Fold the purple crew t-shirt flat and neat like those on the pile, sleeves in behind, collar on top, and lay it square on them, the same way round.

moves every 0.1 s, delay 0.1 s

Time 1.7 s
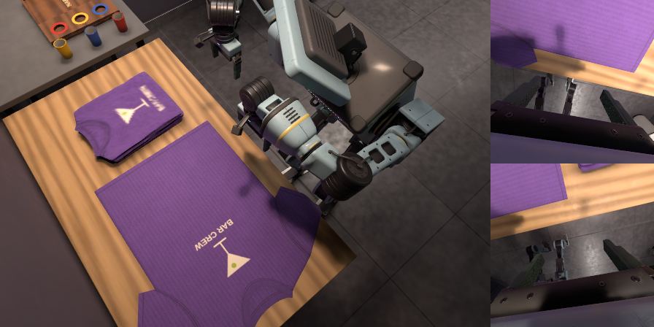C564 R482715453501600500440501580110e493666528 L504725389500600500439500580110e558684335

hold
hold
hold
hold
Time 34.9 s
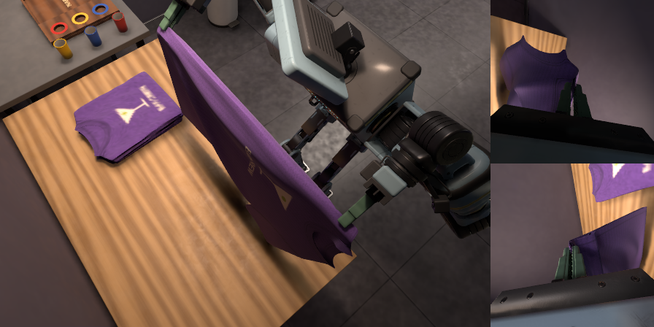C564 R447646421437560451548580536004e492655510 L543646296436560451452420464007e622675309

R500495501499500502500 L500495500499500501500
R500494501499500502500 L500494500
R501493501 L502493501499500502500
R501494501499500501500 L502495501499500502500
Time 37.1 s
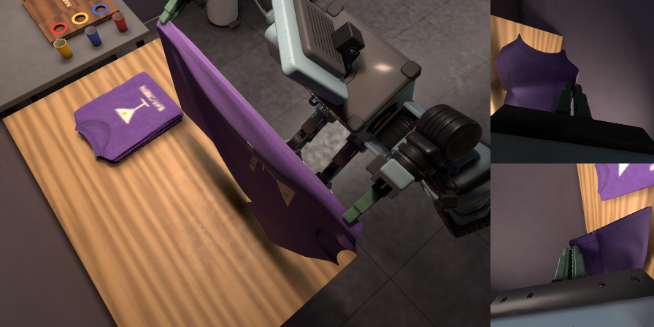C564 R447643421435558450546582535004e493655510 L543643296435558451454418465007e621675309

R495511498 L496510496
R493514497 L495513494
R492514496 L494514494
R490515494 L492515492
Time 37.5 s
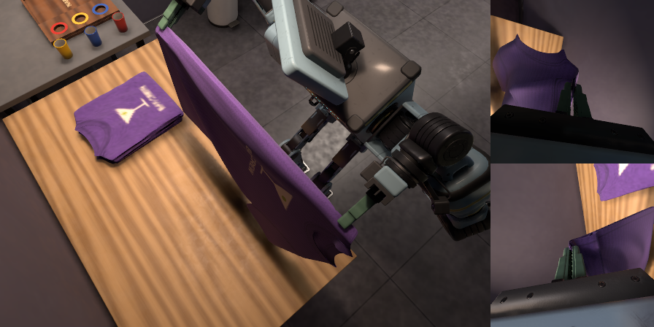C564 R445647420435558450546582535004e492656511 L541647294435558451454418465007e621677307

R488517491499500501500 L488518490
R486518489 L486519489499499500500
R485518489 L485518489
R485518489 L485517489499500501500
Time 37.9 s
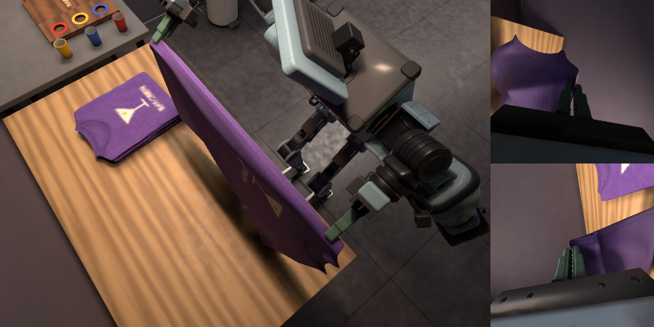C564 R440654416435557450545582535004e489658510 L536655290435557450454418465007e621681305

R486518489 L486518489
R486518489e490507495 L486519489
R485518489499500501500 L486518488
R485519490 L486518489
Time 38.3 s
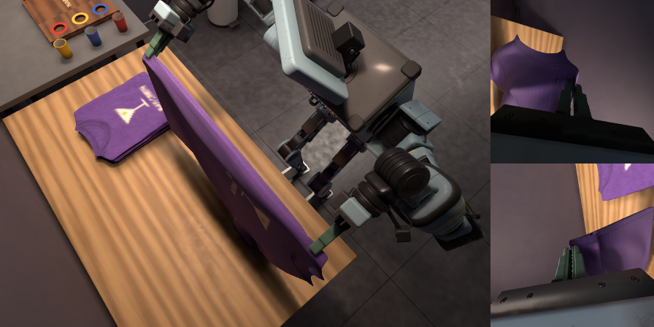C564 R433663411435557450545582534004e484661507 L529664285435557450455418466007e620686303

R486519490 L486518489499500501500
R486518489 L486518489
R486517489 L486518489
R485518489499500501500 L485518489
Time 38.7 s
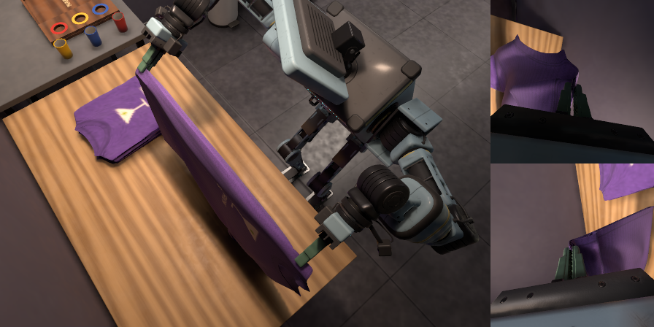C564 R427670406434556450545583534004e482662505 L524671280434556449455417466007e619689302

R485518490 L485518489
R485518490 L486518489
R486518489 L486518489499500501500
R486518489500500501500 L486518489
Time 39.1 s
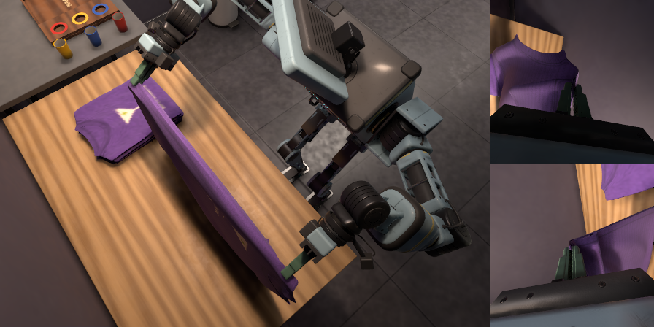C564 R421678402434556449544583533004e479664501 L517678276434556449456417466007e616693301

R486518489e491509490 L486519489
R486518489499500501500 L486518489
R485518489 L485518489
R485518490 L486517489499500501500
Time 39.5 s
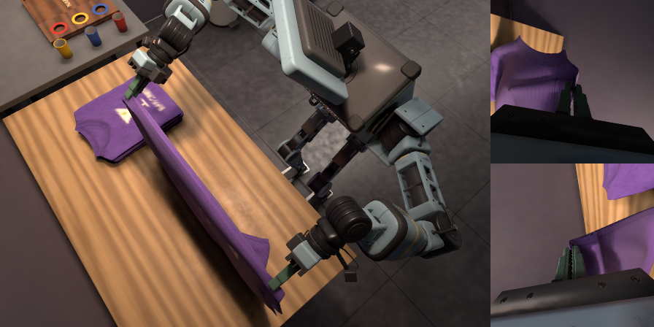C564 R414687396433555449543584533004e475668495 L510687270434555449456417467007e612697300

R486518489 L486518489
R486518489 L486518489
R486518489499500501500 L486518489e492505500
R485519490 L486518489500500501500e493505500
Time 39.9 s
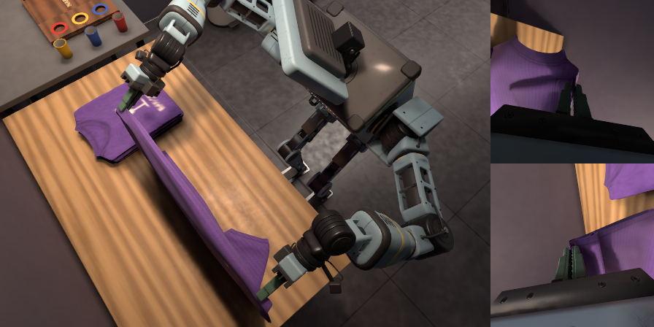C564 R408694392433555449543584533004e473670491 L505694266434554449456416467007e610700300

R486518489 L486518489e491506500
R486517489 L486519489e490508500
R486518489 L485518489499500501500e491506501
R485519489499500501500 L486518489e490507500
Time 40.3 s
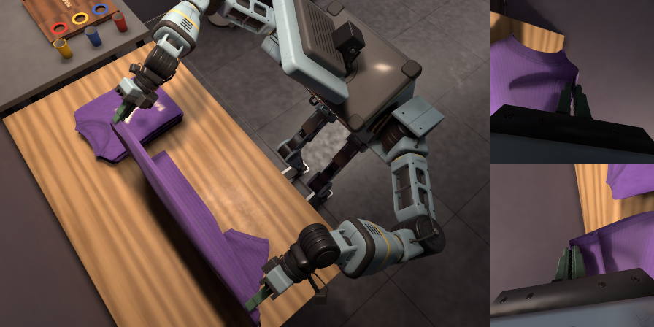C564 R401702386433554449543584533004e470674484 L498703260433553449457416468007e605703300

R486518490e492516488 L487517490e489507501
R492509494 L492509494
R497504499
L501500500
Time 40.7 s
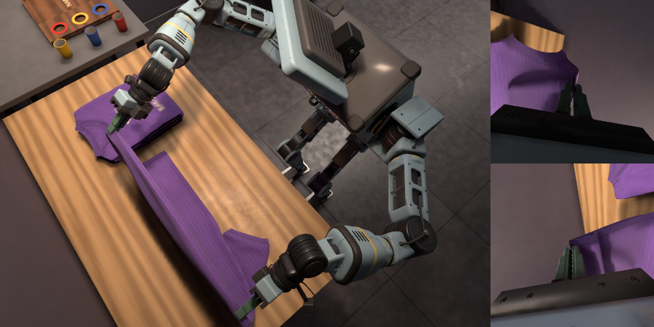C564 R397708384433553449542585532004e468678481 L494708257433553449458415468007e602705301

hold
R500500500
hold
hold
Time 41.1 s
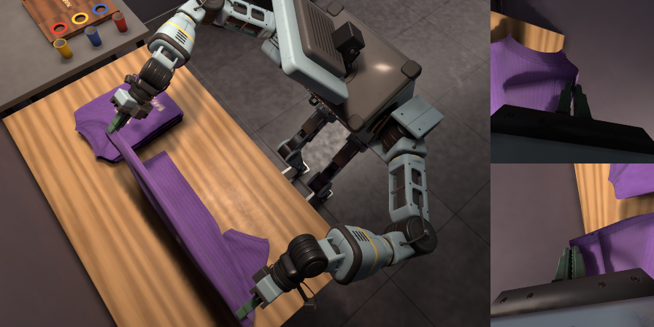C564 R397708384433553449542585532004e468678481 L494708257433553448458415468007e602705301

hold
hold
hold
hold
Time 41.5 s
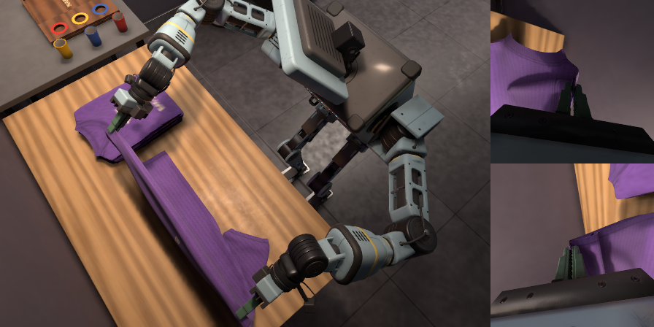C564 R397708384433553449542585532004e468678481 L494708258433553448458415468007e602705301

hold
hold
hold
hold
hold
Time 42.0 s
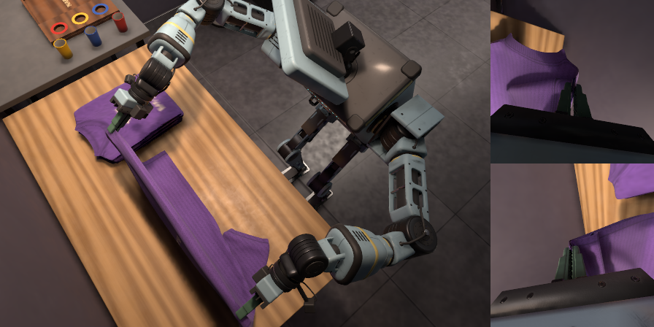C564 R398708384433553449542585532004e468678481 L494708258433553448458415468007e602705301

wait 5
R503502503 L501501501
R506504505500500500500 L502504501
R508504506 L502505501500500499500
R508504506501500499500 L502505501
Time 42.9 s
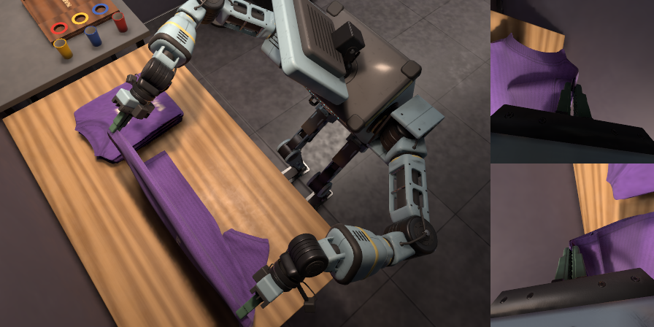C564 R399709385433553448542585532004e468678482 L494709258433553449458415468007e603706300

R507505507 L502504502
R508506507 L504506502501500499500
R510508508 L508508505
R512511510501500499500 L512512508501500499500
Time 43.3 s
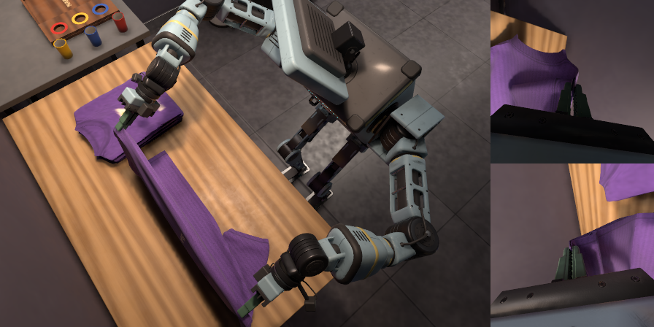C564 R402711388433554449543584533004e468678486 L495711259433554449456416467007e604706300

R514514510 L514514510
R514514511501500499500 L514514510501499499500
R514514511501500498500 L514514510501500498500
R514514511e499506512 L514514511501500498500
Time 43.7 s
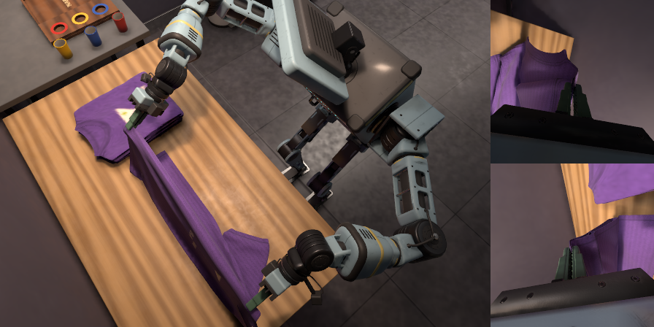C564 R409717392434556450544583534004e469679493 L502717263435556450455417466007e612709299

R513515510501500499500e499507511 L514515510
R512516510502500498500e499506510 L513516509501500498500
R513515510 L512516509502500498500
R513515510501500498500 L512515510502500498500
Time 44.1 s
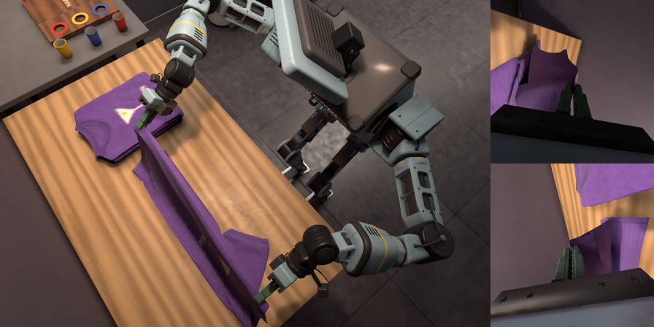C564 R414724397436559451547581536004e468681497 L507724267436559450453419465007e618712298

R512516510502501498500 L513516510502500498500
R512516510502500498500 L513516509501500498500
R513516510501500498500 L513516509501500498500
R513516510501500498500 L513516510501500498500
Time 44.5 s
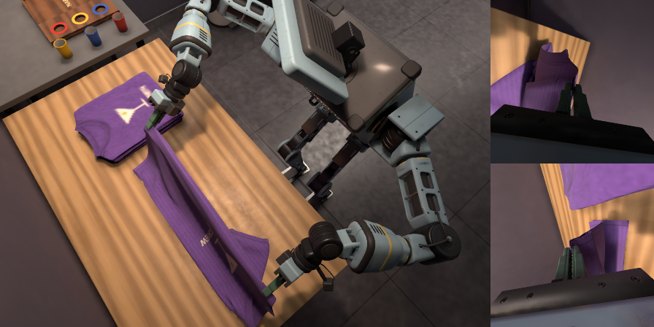C564 R420731401437561452549579537004e468683501 L513731272438561452451421463007e623714298

R512516510502500498500 L513516510502500498500
R512516510502500498500 L513516509502500498500
R513516510 L513516509502500498500
R513516510501500498500 L513515509501500498500
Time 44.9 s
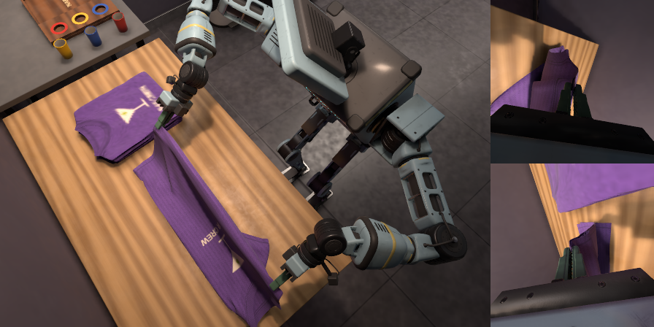C564 R424737404439564453551577539004e468685504 L518737275439564453449423461007e627715299

R512515510502500498500 L513516510501500498500
R512515510502500498500 L513516510502500498500
R513516510502500498500 L513516509502500498500
R512515510 L512514508501500498500
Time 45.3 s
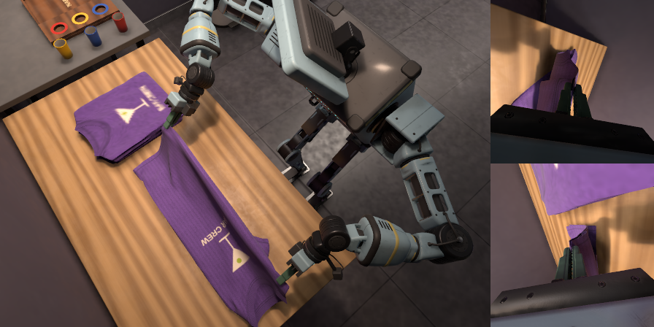C564 R431744409441567455553575541004e468688508 L524744280441567455447426459007e633717299

R507509506501501499500 L507509505
R502503502 L502503502
hold
R500500500
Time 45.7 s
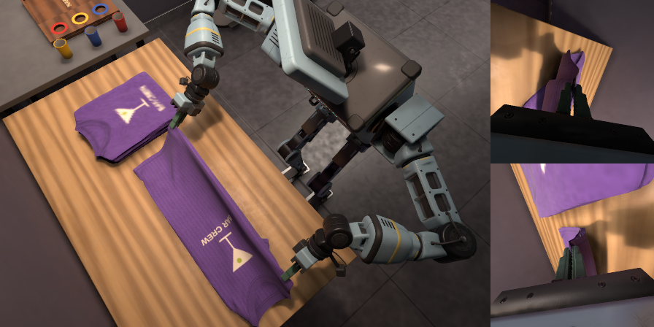C564 R433747411441568456554573541004e468688508 L526748282442568455446427459007e635718300

hold
hold
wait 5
R504502504500500499500 L505502503
R509505507 L509505507501500499500
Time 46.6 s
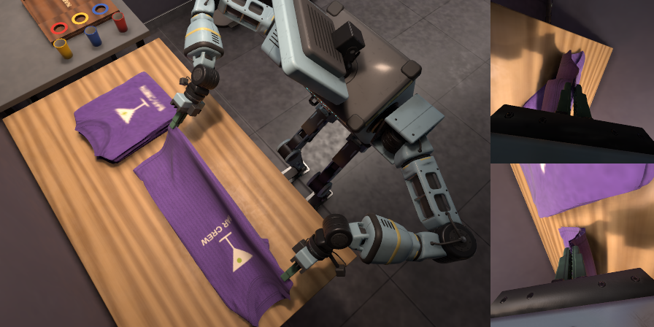C564 R434748412442568456554573541004e468689509 L527748283442568455446427459007e636718300

R511506509501500499500 L512506508
R511506509 L512505508501500498500e508496502
R510506509501500498500e502505508 L511505508501500498500
R510506508502500498500e501506507 L510506508
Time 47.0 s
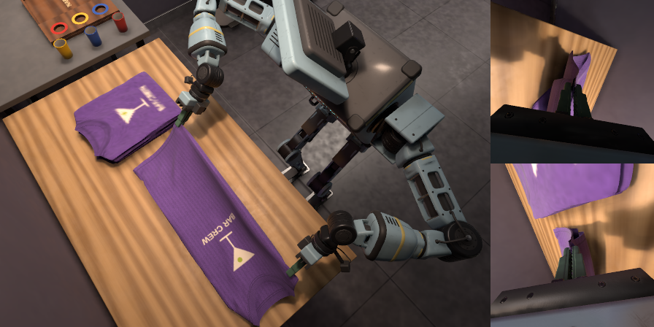C564 R438750415443569456555572542003e469690511 L531750286443570456444428458007e639718301

R509508508 L510509507501500498500
R509510507501500498500 L509510506502499498500
R508512506502500498500 L509512506502499498500
R508511506502500498500 L508512506501500498500
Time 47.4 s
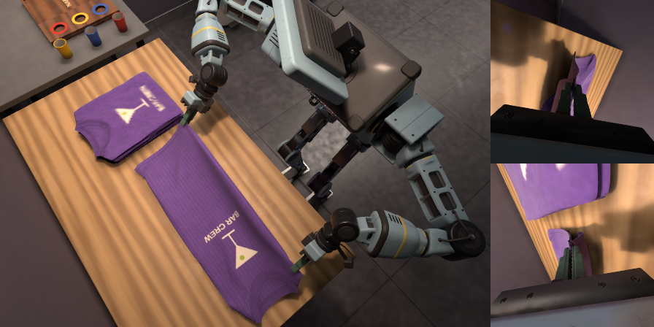C564 R442755418445572458557569544003e469692514 L536755289445572458443431456007e642718301

R508511506502500498500 L508511506501500498500
R508512507501500498500 L508512506502500498500
R508512507501500498500 L509512506502500498500
R508511506502500498500 L508511506501500498500
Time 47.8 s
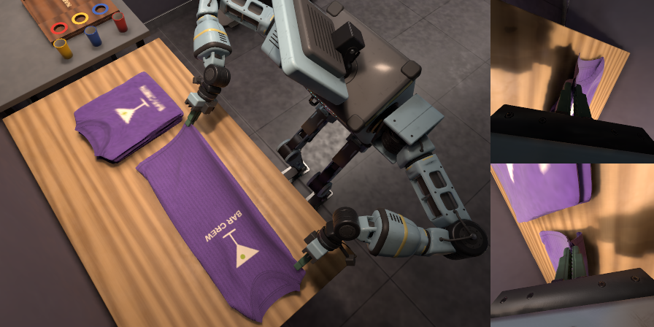C564 R446759421447574459559567545003e469694515 L539760292447575459441434455007e644719302

R505507504 L505506503
hold
hold
L500500500
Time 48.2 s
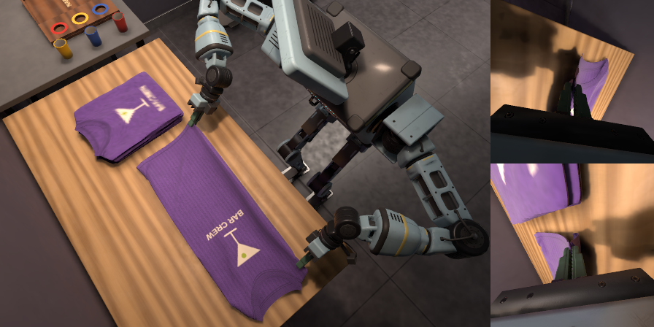C564 R447761422448575460560566546003e469695515 L540761293448575460440434454007e645719302

hold
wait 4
L501500499
hold
hold
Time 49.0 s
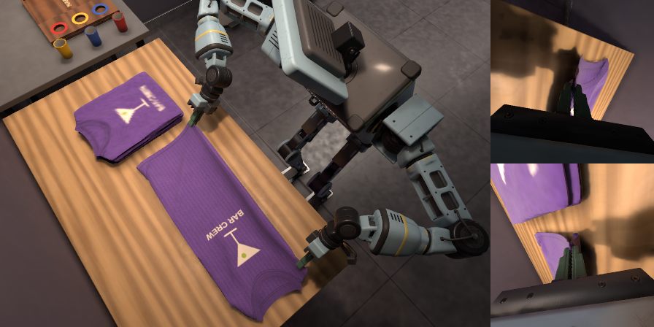C564 R447761422448575460560566546003e469695515 L540761292448575460440434455007e645719303

L500500500
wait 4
R502504502500500499500 L502504502501500499500
R504508504 L505508503
R506510505501500499500 L506510504501500499500
R506509504502501498500 L506509504501500499500
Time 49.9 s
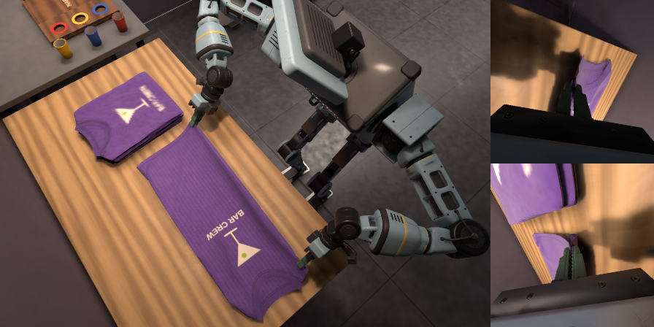C564 R449764423448576460560565546003e469696516 L542764294449576461439435454007e646720303

R505510504 L505509504501500498500
R505510504501500499500 L505510503
R504509504501500499500 L504509503501500499500
R503507503 L504507502
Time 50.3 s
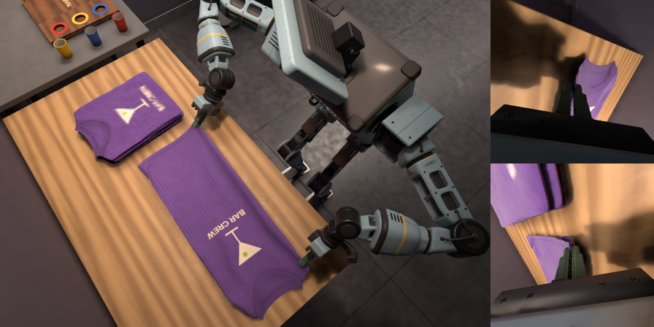C564 R451768424449577462561563547003e469697516 L544768295450578461438437453007e647720303

R502506502501500499500 L503506502
R502506502 L502507501500500499500
R502507502 L502507501
R502507502500500499500 L502506502501500499500
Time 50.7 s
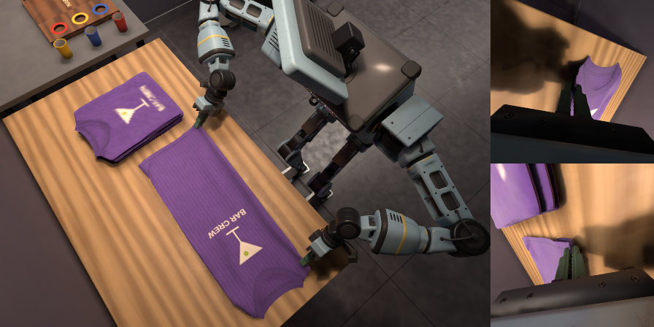C564 R452771425450578462562562547003e468698516 L545771296451578462437438453007e648721303

hold
L501501500
R500500500
hold
hold
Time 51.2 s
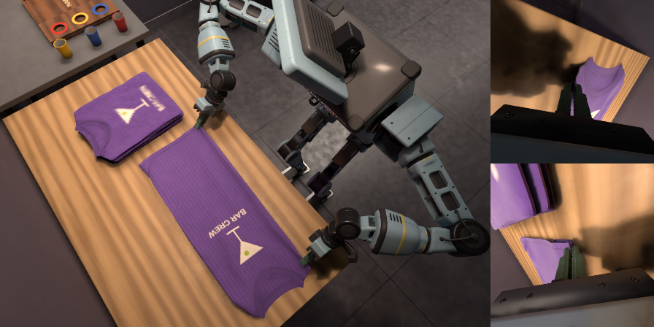C564 R452772425451578462563562547003e468698516 L545772296451579463437439452007e648721304

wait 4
R500500500501500500523 L500500500500500500519
hold
hold
hold
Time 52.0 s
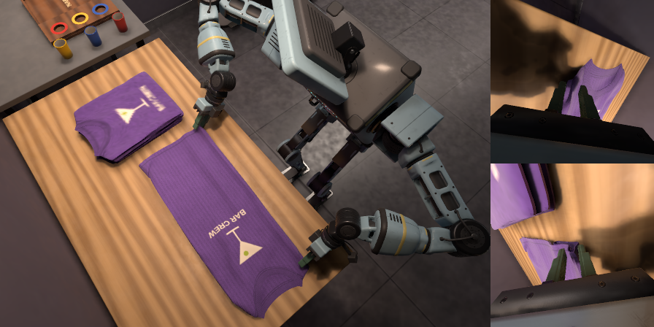C564 R452772425451579463563562548027e468698515 L545772296451579463437438452026e648721304

R501500501
R503499503500500499500 L503499502501500499500
R506498504501500498500 L506498505501500498500
R507497505502500498500 L507497506501500498500
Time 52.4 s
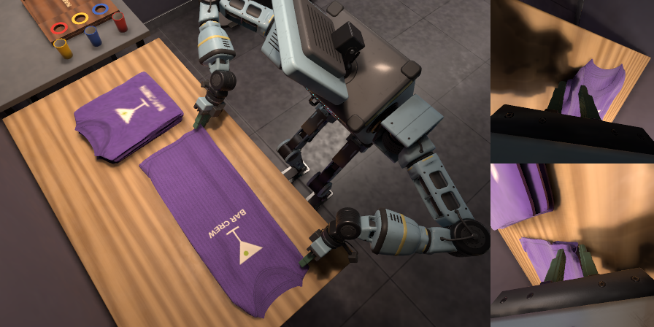C564 R453771426452580463563561548026e469698516 L547772297452580463436440452026e649721304

R507497506502500498500 L507497506501500498500
R507496506502500497500 L507495505502500497500
R507494505502500497500 L507494505503500497500
R507492505503500497500 L507493505503500497500
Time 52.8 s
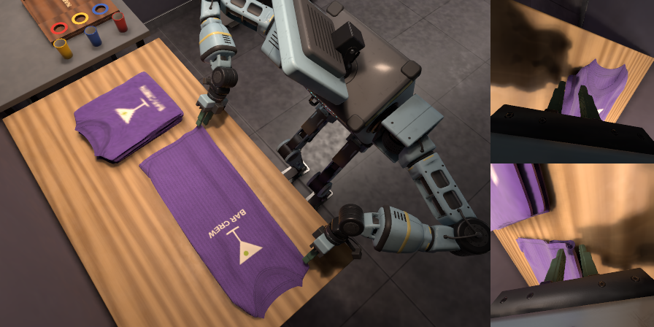C564 R456769429455582466566557550026e470697518 L550770299455583466434444450026e650720304

R506491505503500496500 L507491505503500496500
R503485503504500495500 L504485503504499494500
R500479501505500494500 L501479501505499493500e488492496
R499476500506500493500e503486497 L499476499506500493500e487490495
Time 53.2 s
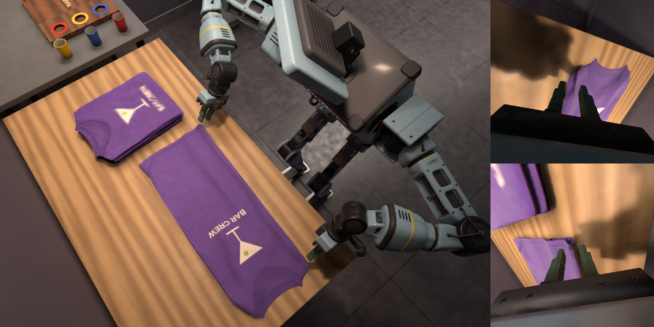C564 R458764430460587470569550553026e471694519 L551765301461587470431450447026e650719304

R499475500506500492500 L500475499506500492500
R500475500506500492500 L500475500506500492500
R500476499505500493500 L499476501505500493500
R500486499 L500486500503500496500
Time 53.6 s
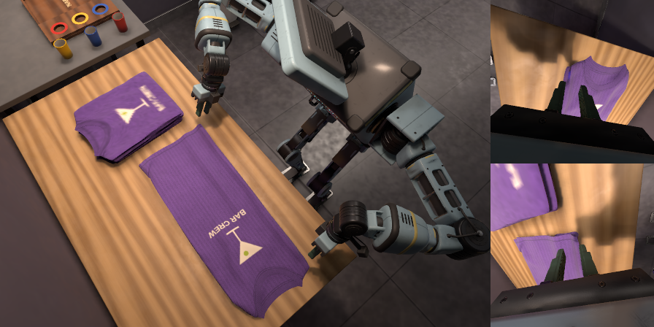C564 R458753430472593478574536557026e473686517 L551753301472593478426464443026e642714301

L500495500
R500500501501500500500
hold
R500500500
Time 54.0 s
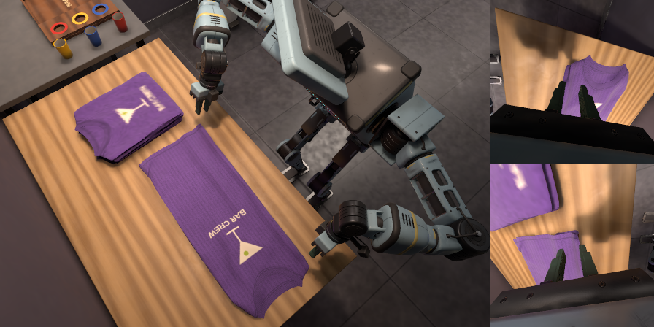C564 R458751430473594479574534557026e473685517 L551751301473594479425466443026e642714301

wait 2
B502500504
B507499516
B514498532
B522497547
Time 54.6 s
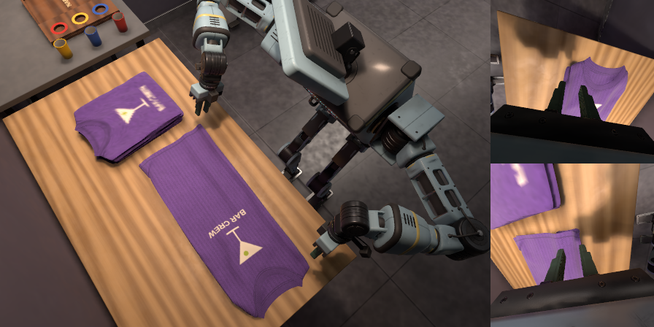C564 R458751427473594479573534559026e471685514 L553751300473594478427465442026e643714302

B528496559
B532496567
B533496570
B532496568
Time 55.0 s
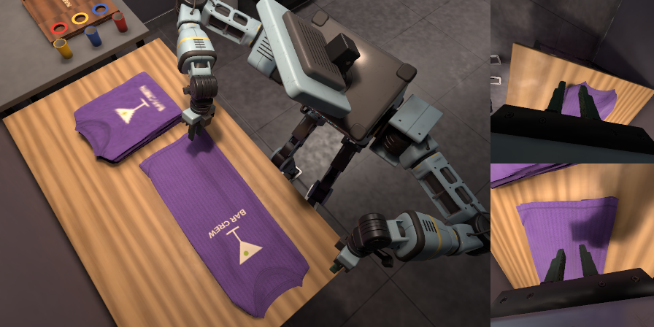C564 R452751398477594475563534570026e451685486 L568751288477594474437465430026e657714305

B529496562
B524496553
B517497539
B510498523
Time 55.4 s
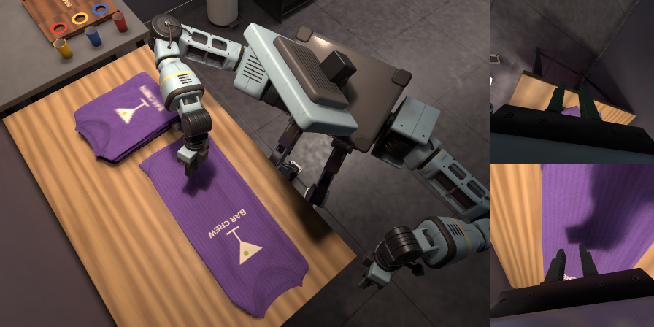C564 R453751363483594471547534581026e433685446 L588752278483594470453466419026e673714313

hold
hold
hold
hold
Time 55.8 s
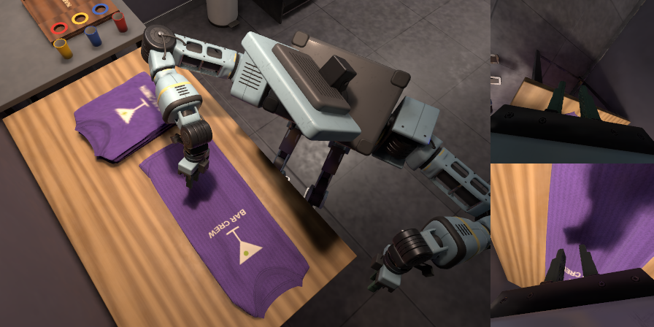C564 R454751358483594470545534582026e433685443 L591751277483594470455466418026e673714314

hold
R499495497502498500507 L488495506503498500509
R498489494504495500514 L476490513505496500518
R497487492505494501500 L470489515506495500500
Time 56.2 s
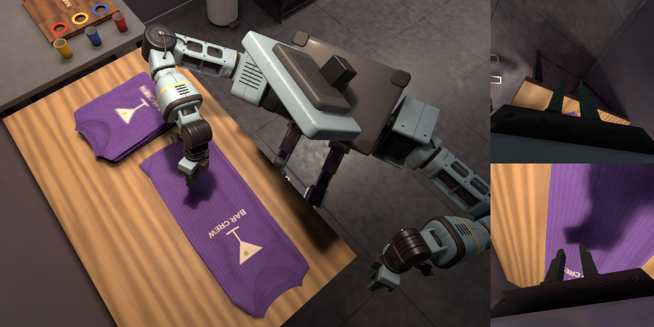C564 R454750358484594471544533583033e433685443 L589751279484594471456467417030e672714313

R497487492506494501508 L470489515506495500509
R498486492506494501500 L470488515506495500500
R498487492505494501507 L471489515506495500509
R498488492505494500500 L471489515506496500500e469491487
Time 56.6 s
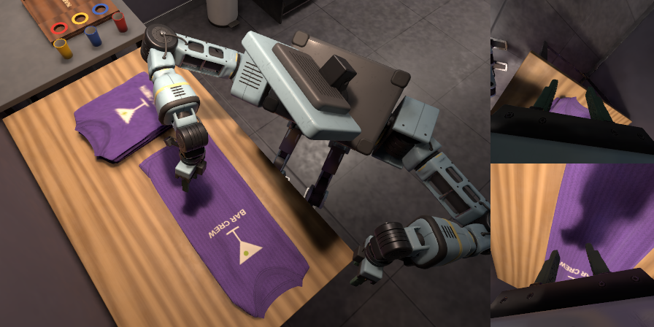C564 R452744355485596478535526590055e435679437 L575745286486597480463476410059e655711303

R498487493505494500507 L470488515506496501508e470490489
R498487493505494501500 L470488515506495501500e468492490
R497487493505494501508 L471489516506495500500e468493491
R497487492506495501500 L471492517505494499500e468491493
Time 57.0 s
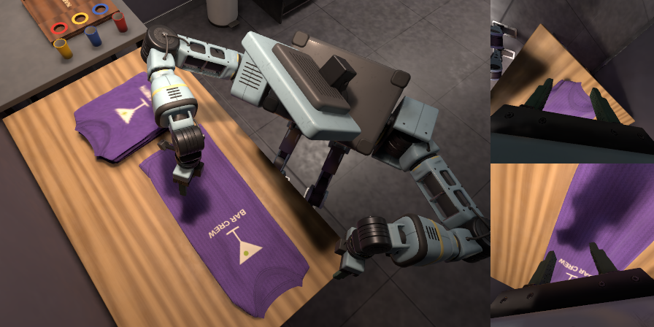C564 R452738351486598484526519595069e437676432 L562740292486598487469484406069e642707299

R498488493505495501500e505493487 L470495517504492498500
R499492495 L470495517504491497500
R499500499501499500500 L471497518504490497500
R499498500500500500500 L470494519503490497500
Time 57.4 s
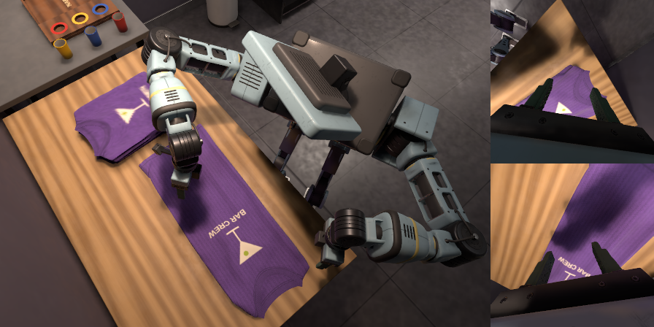C564 R451734349486598489521513597070e439674428 L551738299491599492479490403069e630705297

L470496519503491497500e464483503
L470495518503491497500e466476506
L471495518503491497500
L471495518503491497500
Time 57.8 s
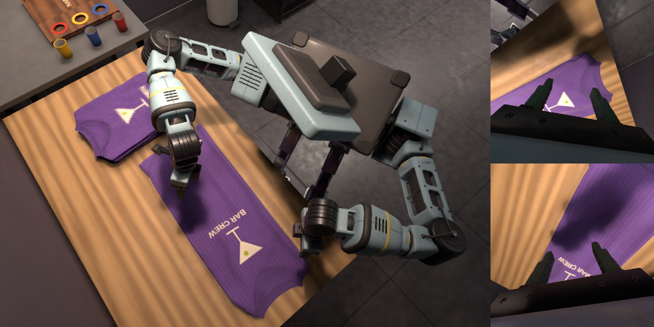C564 R451734349486598490521513597070e439674428 L538736306496600496493496400069e614699297

L472496517503492498500
L482498511502495499500
hold
R501500499
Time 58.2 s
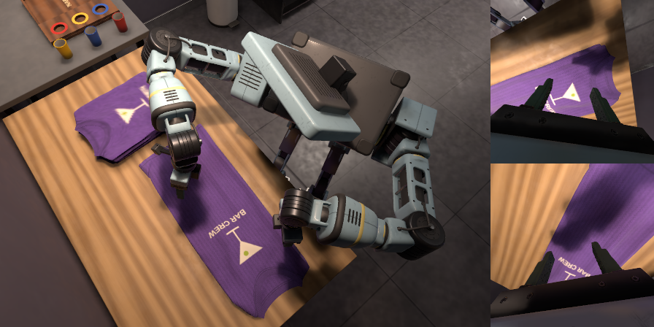C564 R450734349486598489521513597070e439674428 L527734313500600500504500400069e601696300

L501500499500500500500
L500500500
hold
hold
